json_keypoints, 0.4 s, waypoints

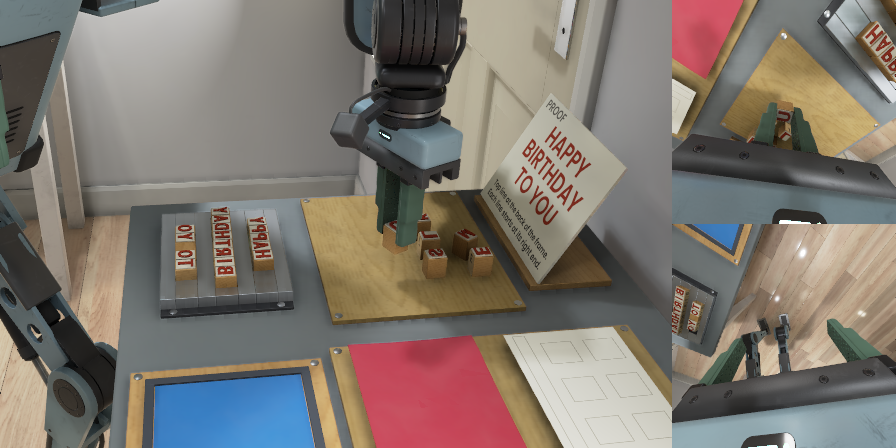R 387 -192 194, 0 0 -100, 0 -100 0, 110. L 595 163 66, 0 0 -100, -95 32 0, 20. Base. Camera 963 -470 493, -50 71 -51, 81 59 4
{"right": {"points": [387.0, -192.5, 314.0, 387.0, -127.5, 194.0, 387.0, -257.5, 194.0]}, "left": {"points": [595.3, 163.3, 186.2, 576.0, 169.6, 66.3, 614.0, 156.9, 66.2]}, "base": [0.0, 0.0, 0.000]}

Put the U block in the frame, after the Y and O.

{"right": {"points": [387.0, -192.5, 314.2, 387.0, -127.5, 194.2, 387.0, -257.5, 194.2]}, "left": {"points": [508.5, 135.7, 196.2, 497.9, 134.7, 76.2, 517.9, 136.8, 76.1]}, "base": [-0.1, -0.1, 0.000]}
